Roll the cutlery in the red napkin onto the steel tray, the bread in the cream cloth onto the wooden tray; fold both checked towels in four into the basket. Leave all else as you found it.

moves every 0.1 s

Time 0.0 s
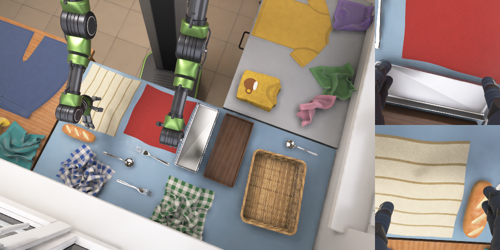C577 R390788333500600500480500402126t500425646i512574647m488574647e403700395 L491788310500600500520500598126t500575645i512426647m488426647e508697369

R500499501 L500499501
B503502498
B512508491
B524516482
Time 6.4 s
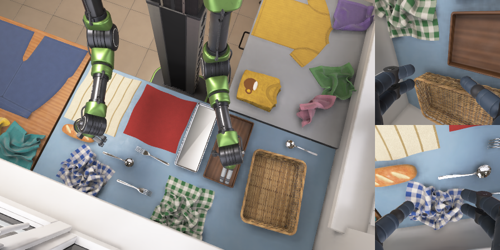C577 R399770297493598482591499459065t500458641i512540642m488540642e423709386 L550771259499587450541546579062t500541640i512461641m488461641e530712358

R509487492500474502500t500505493i500496493m500496493 L546486510500499498500t500495493i500504493m500504493
R509486491501474502500t500505493i500495493m500495493 L548486516503499498500t500496498i500501500m500501500
R510485490502474502500t500506499i500496499m500496499 L548485519506499498500t500491498i500506499m500506499
R510485490503474502500t500515495i500489497m500489497 L549484521508498498500t500498495i500503495m500503495
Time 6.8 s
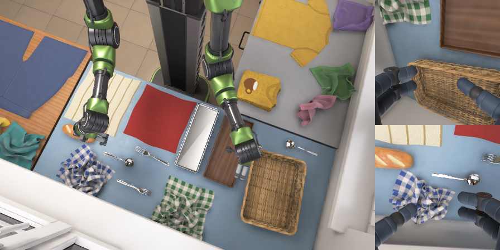C577 R402766294496598482599502487053t500465635i512535636m488535636e424710388 L565766263500588453541543581051t500534636i512465638m488465638e532711358

R510485490503474502500t500503497i500498499m500498499 L549484522508498498500t500496498i500504498m500504498
R510485491503475501500t500506497i500495498m500495498 L550484522508498497500t500489496i500508498m500508498
R510485491503475501500t500495497i500503496m500503496 L550484523509498497500t500498496i500502496m500502496
R510485491503475501500t500499497i500500496m500500496 L550484523509498497500t500499498i500501498m500501498
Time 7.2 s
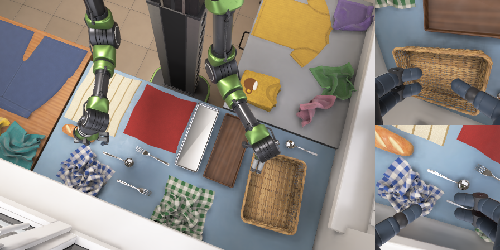C577 R405762291498599485599503511042t500471632i512530634m488530634e424710388 L579762269503592460540535585038t500527632i512471635m488471635e536711355

R510485490503474502500t500500498i500500497m500500497 L549484523509498498500t500503498i500500496m500500496
R510484490503474502500i500498499m500498499 L549484523509498498500i500501498m500501498
R510485490503474502500t500507498i500498499m500498499 L549484523509498498500t500498499i500500498m500500498
R510484490503474501500t500502500i500496500m500496500 L549484522508499497500t500498499i500502499m500502499
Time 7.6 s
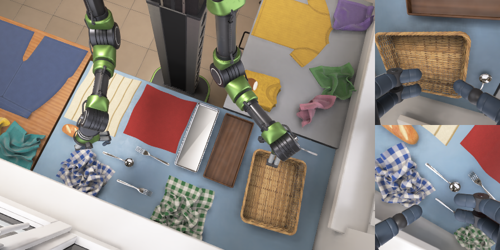C577 R409757288500599489591504542039t500473629i512529631m488529631e424709388 L597757277506595471539525589040t500529630i512471631m488471631e541709351

R510485490503474501500t500505498i500495498m500495498 L549484523508499497500t500495498i500504499m500504499
R510485490503474501500t500500501i500497500m500497500 L549484523508499497500t500497499i500502500m500502500
R509485490503474502500t500505499i500497499m500497499 L549484523509498498500t500491496i500506498m500506498
R509485490503474502500t500510496i500493498m500493498 L549484523509498498500t500499500i500501500m500501500
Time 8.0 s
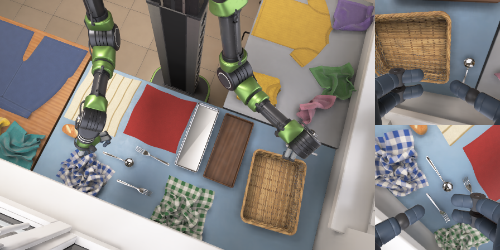C577 R412753284501600493575504565032t500476629i512525630m488525630e424709386 L613753284509597479538516591030t500523627i512475630m488475630e547707348

R510485490503474502500t500501500i500499500m500499500 L550484522509498498500t500494497i500506498m500506498
R510484490504475501500t500504498i500495499m500495499 L550484522509498497500t500501502i500502501m500502501
R510484490503475501500t500498503i500499502m500499502 L549485522508498497500t500498500i500502500m500502500
R509486491503476501500t500502500i500498500m500498500 L545486521508499498500t500492497i500506498m500506498
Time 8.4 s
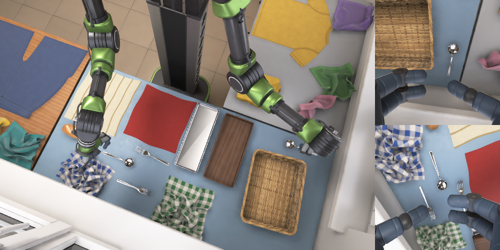C577 R415748281501600498555502584024t500480628i512521630m488521630e424708383 L628748290511599488537507593026t500521628i512478630m488478630e556703343

R508488493503479501500t500499502i500499501m500499501 L540487519507499498500t500500501i500501500m500501500
R506490495502484501500t500502499i500498499m500498499 L531489516506499498500t500497499i500504499m500504499
R504493497501488500500t500499501i500499500m500499500 L522492512t500504503i500499502m500499502
L512495507
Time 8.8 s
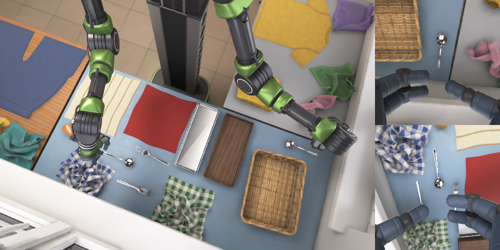C577 R418745279500600500539500592023t500480628i512520630m488520630e424707380 L638746295512599495536501593021t500519628i512481629m488481629e562700341

R500497500i500500501m500500501
R500498501500499500500
L500498502t500501501
R500499501
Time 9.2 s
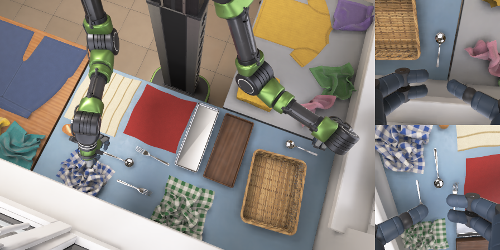C577 R418745278500600500537500593024t500479629i512520631m488520631e424707380 L639745295513599495536500593024t500521629i512480630m488480630e563699340

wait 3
R499499502 L499499502
L499498503
R499499503
hold
